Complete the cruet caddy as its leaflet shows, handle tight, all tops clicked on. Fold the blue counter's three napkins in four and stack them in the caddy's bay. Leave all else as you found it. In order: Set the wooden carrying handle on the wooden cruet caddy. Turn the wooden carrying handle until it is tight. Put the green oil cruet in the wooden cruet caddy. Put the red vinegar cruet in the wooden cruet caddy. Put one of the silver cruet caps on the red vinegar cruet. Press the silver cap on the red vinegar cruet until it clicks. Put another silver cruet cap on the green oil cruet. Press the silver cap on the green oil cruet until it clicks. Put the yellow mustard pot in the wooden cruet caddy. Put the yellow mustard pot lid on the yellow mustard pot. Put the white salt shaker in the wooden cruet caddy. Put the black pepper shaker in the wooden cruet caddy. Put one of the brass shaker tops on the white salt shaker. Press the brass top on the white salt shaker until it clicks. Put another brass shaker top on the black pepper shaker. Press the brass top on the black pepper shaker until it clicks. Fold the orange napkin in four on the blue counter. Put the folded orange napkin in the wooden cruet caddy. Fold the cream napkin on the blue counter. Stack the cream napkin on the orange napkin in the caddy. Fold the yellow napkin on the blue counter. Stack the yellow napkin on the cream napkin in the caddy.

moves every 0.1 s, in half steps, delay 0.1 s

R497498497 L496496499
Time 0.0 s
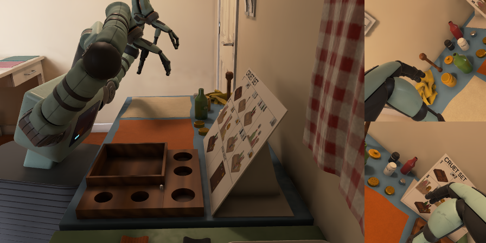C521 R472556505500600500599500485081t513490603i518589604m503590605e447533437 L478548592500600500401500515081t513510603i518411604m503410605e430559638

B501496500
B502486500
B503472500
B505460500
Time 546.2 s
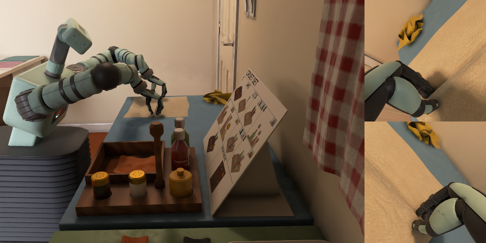C521 R465616573502600500600498502006t513528605i518545606m504548605e433557499 L466616629502600500400502498008t513474604i518454606m504453605e400571691

Rt500505500i500493498m500495500 Lt500496500i500506499m500505500
Rt500505500m500495500 Lt500496500i500506499m500505500
Rt500506500m500495500 Lt500495500m500505500
Rt500502500m500495500 Lt500495500i500503499m500505500
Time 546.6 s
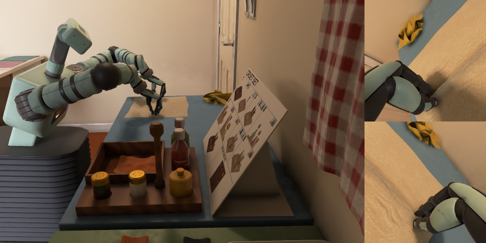C521 R465616573501600500600499502000t512530605i518542605m504543606e433557499 L466616629501600500400501498001t513472605i518459605m504458606e400571691

Rt501507498m500498499 Lt500498499i499500500m500501499
Rt502516494i498491496m500495497 Lt501489497i499506498m500504498
Rt503523491i498486494m500493496 Lt501481493i498512495m501506496
Rt503524490i498485493m500492496 Lt502477491i498515493m501507496
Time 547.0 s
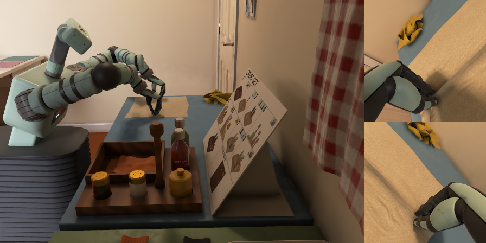C521 R465616573501600500600499502000t512532605i517541605m503541606e433557499 L466616629501600500400501498000t513470605i518459605m504461604e400571691

hold
Li496513494
Lm499506497
Ri498485493
hold
L499498499
R500490497 L499490499
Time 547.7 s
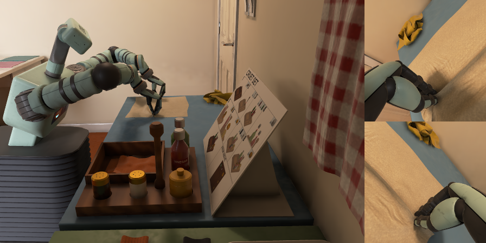C521 R465616573501600500600499502000t512532605i518541605m502539605e433557499 L466616629501600500400501498000t514469605i519460605m506461605e400571691

R497478497 L499478499
R496464499501500501500 L497464500501500501500
R494456497 L494456497
R491454497500500503500 L490452496
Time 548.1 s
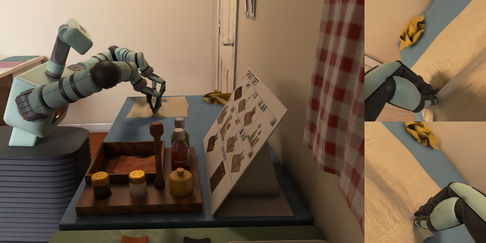C521 R465611573501600500600499502000t512533605i518540605m502539605e431553498 L466611629500600500400500498000t514469605i519460605m506461605e400569690

R489452497 L487450499500500503500
R483450497500500503500 L483448497
R477446497499500504500 L479446496501500504500
R473444496499502504500 L473446496500500506500
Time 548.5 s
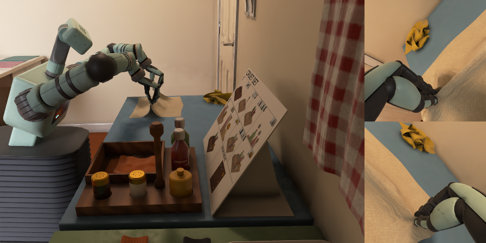C521 R462601573498600500600502502000t512533605i518540605m502539605e428547498 L463600628499600500400499498000t514469605i519460605m506461605e398565690

R473444496500502503500 L470446496
R473446496501500504500 L472446498501502504500
R473446496500500506500 L472446498500502506500
R473446496500502506500 L472446498
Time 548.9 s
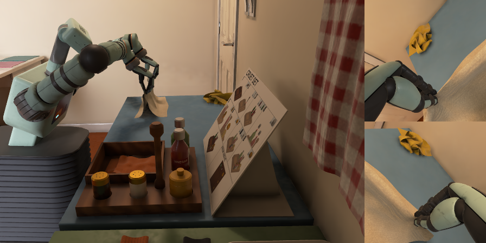C521 R456589572495600500600505501000t512533605i518540605m502539605e423540497 L457589628495600500400495499000t514469605i519460605m506461605e397561690

R472446498 L472446498501500504500
R473452496500500503500 L476452496501500504500
R479460496499500504500t503523490 L479458496500502503500
R486470497 L484468496500500503500
